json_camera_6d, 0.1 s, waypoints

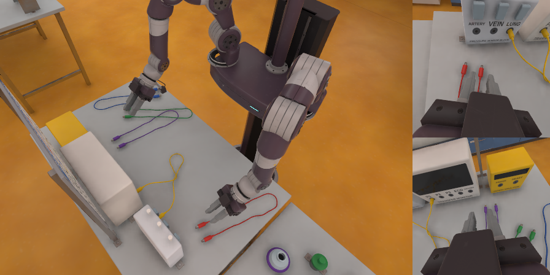R -305 -111 1041, -56 80 22, -68 -60 43, 28. L 21 274 914, -67 65 36, -43 -73 53, 28. Base. Camera 966, 2 -59 -80
{"right": {"position": [-0.305, -0.111, 1.041], "rotation": [-0.478, -0.090, -0.873, -0.676, -0.597, 0.432], "gripper": 0.028}, "left": {"position": [0.021, 0.274, 0.914], "rotation": [-0.604, -0.202, -0.771, -0.428, -0.735, 0.527], "gripper": 0.028}, "base": [0.000, 0.000, 0.000]}

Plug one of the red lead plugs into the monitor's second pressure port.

{"right": {"position": [-0.306, -0.111, 1.041], "rotation": [-0.474, -0.094, -0.875, -0.675, -0.600, 0.430], "gripper": 0.028}, "left": {"position": [0.016, 0.280, 0.918], "rotation": [-0.603, -0.200, -0.773, -0.431, -0.734, 0.526], "gripper": 0.028}, "base": [0.001, 0.000, -0.001]}
